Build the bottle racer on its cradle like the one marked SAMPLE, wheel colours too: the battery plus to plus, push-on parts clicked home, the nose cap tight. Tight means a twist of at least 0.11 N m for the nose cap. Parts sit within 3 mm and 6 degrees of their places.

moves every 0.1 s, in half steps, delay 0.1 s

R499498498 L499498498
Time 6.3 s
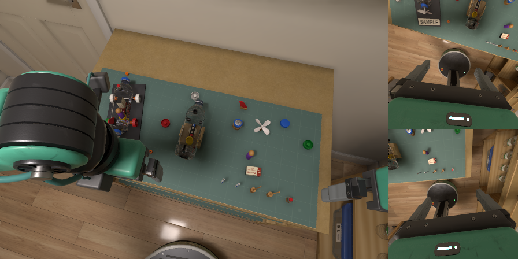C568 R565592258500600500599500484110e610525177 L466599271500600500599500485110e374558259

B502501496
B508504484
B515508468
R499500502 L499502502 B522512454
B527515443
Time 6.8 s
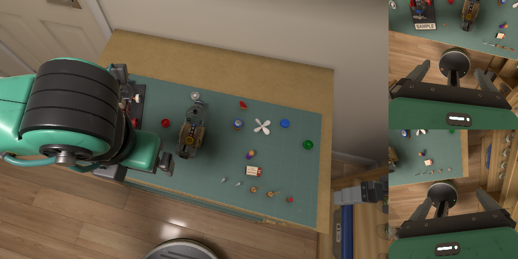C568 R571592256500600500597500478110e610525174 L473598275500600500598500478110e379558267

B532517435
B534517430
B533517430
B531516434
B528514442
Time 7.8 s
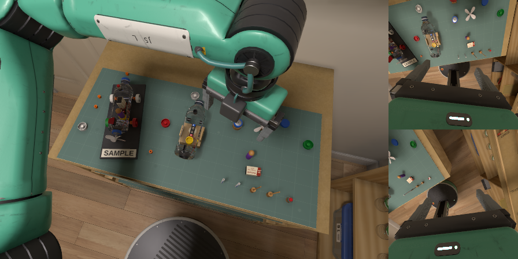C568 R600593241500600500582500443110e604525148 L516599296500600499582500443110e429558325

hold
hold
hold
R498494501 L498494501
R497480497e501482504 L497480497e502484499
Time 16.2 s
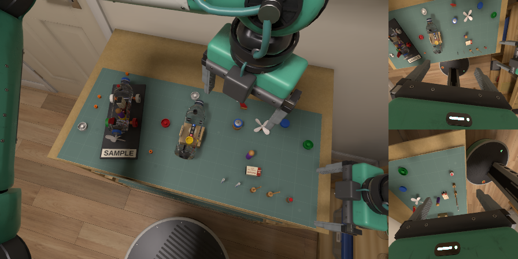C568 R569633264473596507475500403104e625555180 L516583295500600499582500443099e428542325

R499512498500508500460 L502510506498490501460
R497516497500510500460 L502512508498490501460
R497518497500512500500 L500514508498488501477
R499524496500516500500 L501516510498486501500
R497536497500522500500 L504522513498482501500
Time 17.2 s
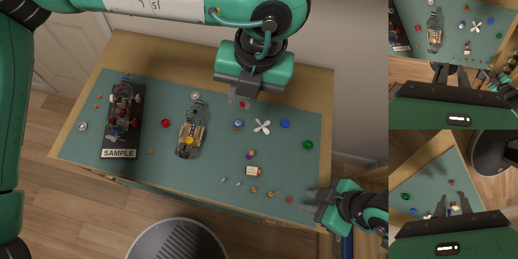C568 R569653263478596517438500421030e625561181 L520598305499600493598500480021e429550327

R497518497502514499500 L517580551491438498500
L518580549491438496500
R499498498500500500500 L519580551491438496500
L519580551493440496500
L519580551492440494500
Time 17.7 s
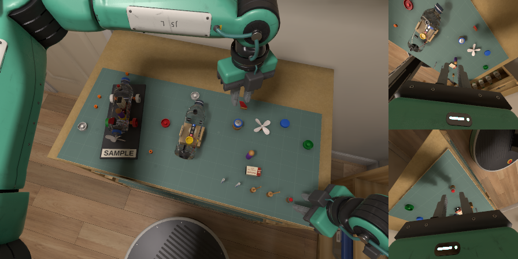C568 R569658262481596520429501430030e626564182 L525621320506599484593500537021e428562330

L519580551493438492500e501544504
L519580551493438492500e501536502
R498498499 L518580549495440491500e507542502
L518580549495440491500e506546500
L518572547497444490500
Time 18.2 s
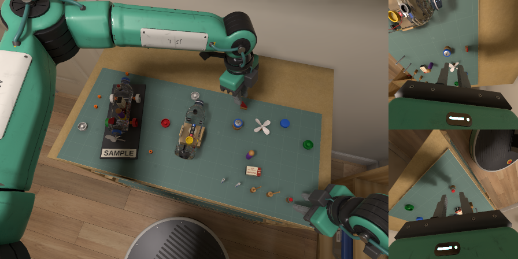C568 R569658262481596520429500430030e626564182 L530641333520597484561500579021e428573330

L514556535498456492500
L509534523500472494500
L505514509501486498500
hold
hold
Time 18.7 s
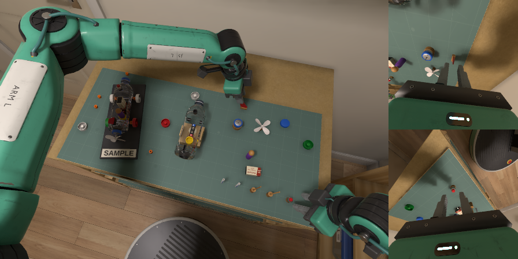C568 R569658263481596520429500429030e626563182 L534657343531595492525500597021e428580330

hold
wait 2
L499496496
hold
hold
R496508499 L501506498
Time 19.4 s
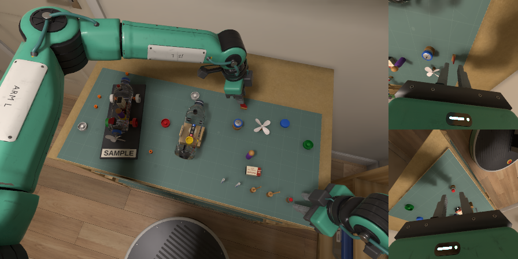C568 R569658262481596520429500429030e626563182 L534657342530595492525500597021e429580330

R494518502 L503516497
R493530504 L507530496
R492538507 L512538497
R492536507499500498500 L512536497
R493526504 L508526498
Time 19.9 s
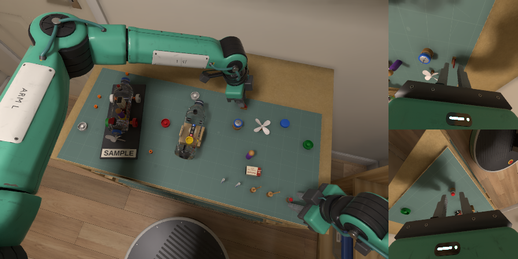C568 R567665264481596520429500429030e625567186 L536663342530595492525500597021e431583330

R494514502 L503514497
R498508499 L499506498
L499502498
hold
hold
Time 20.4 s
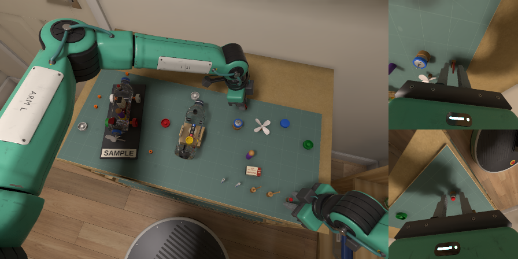C568 R567669264481596520429501429030e624570189 L538668342530595492525500597021e433586329

R500498500500500500470 L499498498500500500478
hold
hold
hold
hold
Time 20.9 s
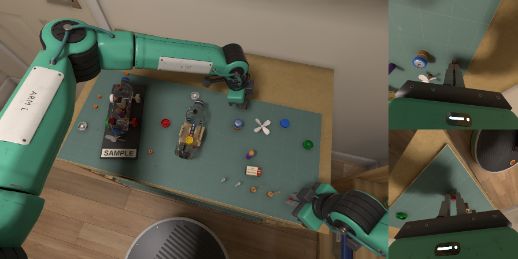C568 R567669265481596520429501429013e624570189 L538668342530595492525500597002e433586329

hold
L498488499
L498478499
L495464497500498500500
R497496497 L488456493500496500500
R497490497 L465452487500486500500
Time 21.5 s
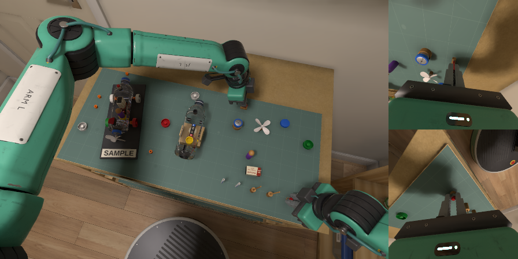C568 R567669265481596520429501429013e624570189 L537664342530595492524500597002e432584330

R498480499 L439456478500472500500e438462503
R497466503500498500500e498482501 L422456466500460500500
R492454509500496500500e497470505 L416456460500454500500
R482452530500490500500 L420456454498452501500
R467460553500484500500 L425456451498450501500
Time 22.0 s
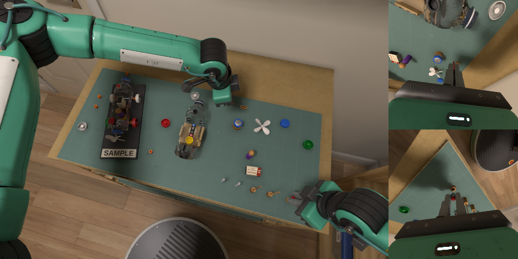C568 R566662266481596520430501429013e624566188 L521651335532595502496499600002e414573330

R449466569500482500500 L434458450498448501500
R434468573502480501500 L439460449498448501500
R426468574502480501500e455494588 L447464447501450502500
R424470570502482501500 L452472443501450502500
R422472568502484499500 L456482442500448500500
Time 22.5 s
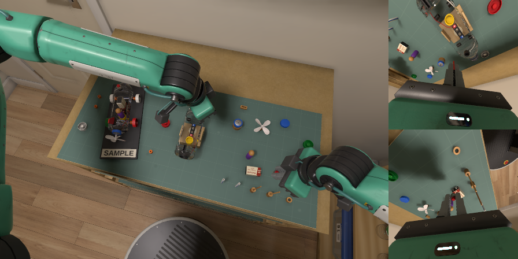C568 R554654282477596517442500419013e616563207 L505642323528595514454501589002e398568326

R418476568500484500500 L460490441498448501500e508494500
R415478566501484502500 L464492442499448502500
R414482564502484501500 L469492442501448502500
R418484561502486501500e433510569 L470500440500450500500
R420484561502486501500e428508567 L471506442500452500500
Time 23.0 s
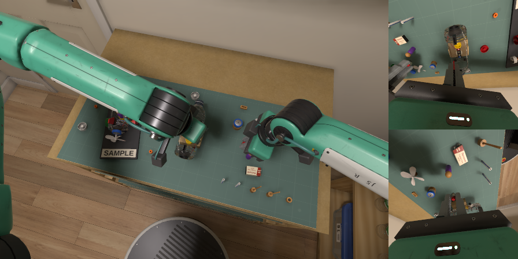C568 R529647303474596513457500410013e600564229 L493638307516595526415500553002e400567326

R420486561502486499500 L478510452498462501500
R417486559502486499500 L486510467498474501500
R417486559501488502500 L493506483501486502500
R421486556501488502500 L498502492
R437490543502490499500
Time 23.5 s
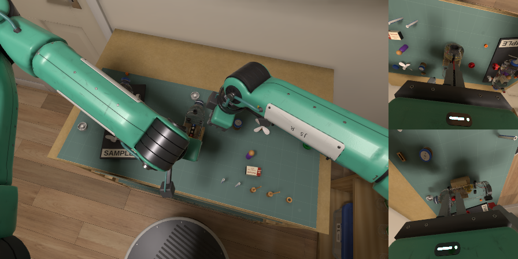C568 R506643320472596509469500405013e579567245 L488640297508595530403500526002e406569328

R456490527502494499500
R481494512502496501500
R496498501
hold
hold
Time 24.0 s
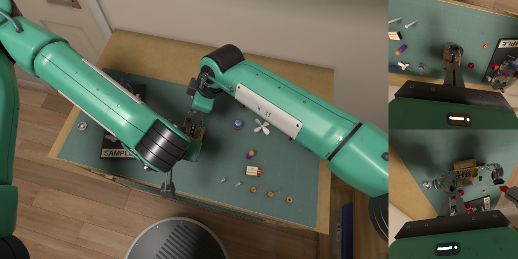C568 R496642327471595508475501403013e568570251 L488640296507595530403499525002e407569328

hold
L499498498
R501496496
hold
hold
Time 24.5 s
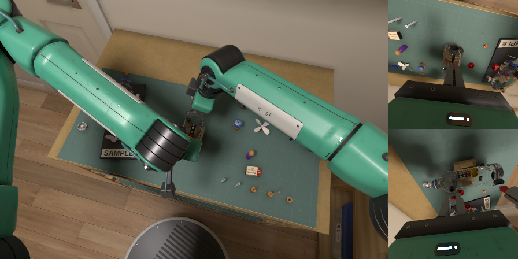C568 R496642327471595508475501403013e568570251 L488640296507595530403499525002e407569328

R501498498
hold
hold
R501500498 L501500496506500498500
R501504498 L501502496512500497500
R503508497 L501506496519500494500
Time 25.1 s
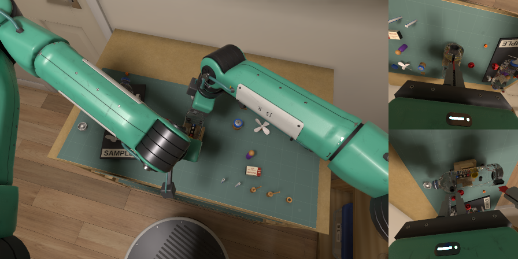C568 R496642327471595508475501403013e568570251 L488640297507595530403499525002e407569328

R503510497 L501506496526498495500e535506506
R502510499500502500500 L501504496522498496500
R501508498 L503502495515500496500
R501504496500500500500 L501502496508500498500
R499504496 L499504496
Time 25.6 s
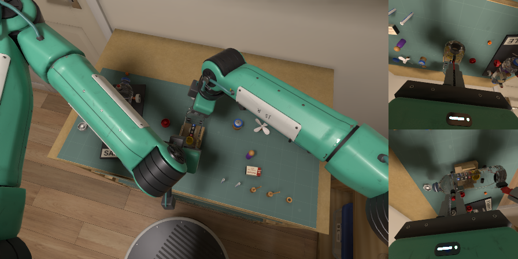C568 R497645328471595508474500403013e568572251 L488642296512587547403500525002e415571330

R499504498 L499504496
R501504496 L499504496
R501500496
L500498494498500501500
L501498496488500503500
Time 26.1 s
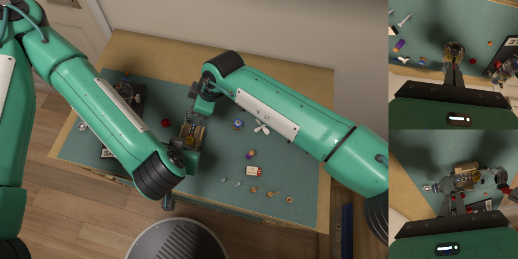C568 R497646328471595508474500403013e568573251 L488643296512587548403499525002e415572330

L500500500479500506500
L501500502475500507500
L502498499474500505500
L504500499484500503500
hold
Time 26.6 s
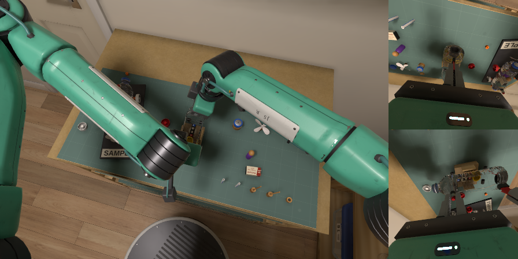C568 R496646328471595508474500403013e568573251 L488644296507595532403499525002e409571329

hold
hold
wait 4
L501500496
hold
hold
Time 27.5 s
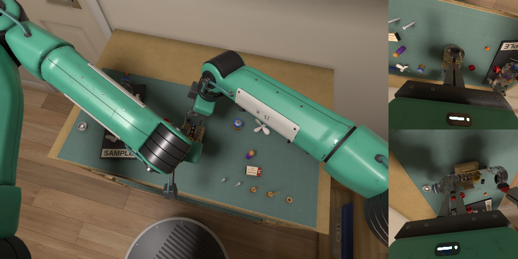C568 R496646328471595508474500403013e568573251 L488644296507595530403500525002e408571329

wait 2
L501500498e504496499
L501504498e502494501
L501504498
L499504498
hold
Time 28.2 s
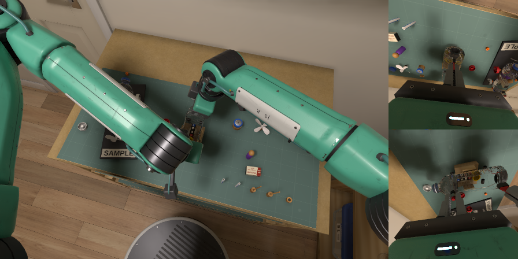C568 R497646328471595508474500403013e567572251 L488644296507595530403499525002e409570329

hold
R501498498 L501498498
R501502496
R501508496499500498500
R500514494
R500520494498500499500
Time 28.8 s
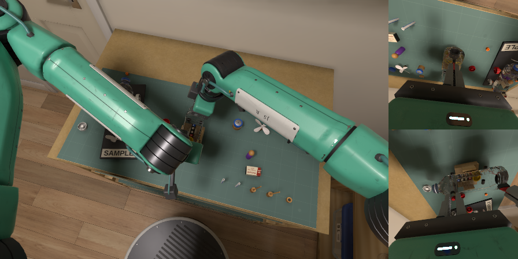C568 R496646328472596508474501403013e567572251 L488645296507595530403499525002e409571329

R502526491
R502530491497498497500
R502532491
hold
R502528491495500497500
